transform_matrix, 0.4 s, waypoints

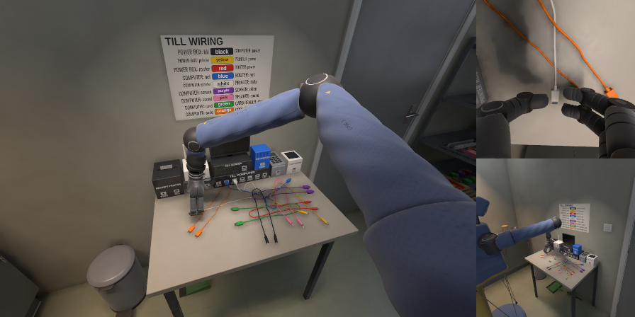R 795 -21 833, -2 13 -99, -100 0 2, 21, tips 0 -23 159, 15 21 160, -15 21 160. Base. Head -17 32. Camera 144 -30 1499, 81 -25 -54, -29 -96 0
matrix: -0.005 -1.000 -0.017 0.795 -0.991 0.003 0.135 -0.021 -0.135 0.017 -0.991 0.833; gripper: 0.021; thumb: 0.000 -0.023 0.159; index: 0.015 0.021 0.160; middle: -0.015 0.021 0.160
base: 0.000 0.000 0.000
head: -0.296 0.561

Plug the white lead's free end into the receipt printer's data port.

matrix: 0.028 -1.000 -0.013 0.795 -0.992 -0.029 0.119 -0.022 -0.119 0.010 -0.993 0.807; index: 0.015 0.022 0.160
